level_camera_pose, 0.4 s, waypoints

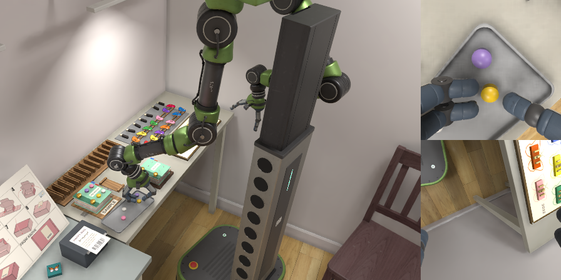R 241 990 1547, -32 91 26, -71 -41 57, 126, tips 0 -75 146, 12 74 147, -12 74 147. L -198 1166 1143, 0 100 1, 100 0 9, 21, tips 0 19 130, 12 -19 131, -12 -18 130. Base. Camera 1179, 5 59 81, 100 -8 0
R560748637468591526429459557126t500500500i500500500m500500500 L451792536500600501600500509021t500500500i500500500m500500500 B500500500

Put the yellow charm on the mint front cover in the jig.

R560748637469592525428460557126 L451794536500600501600500509021
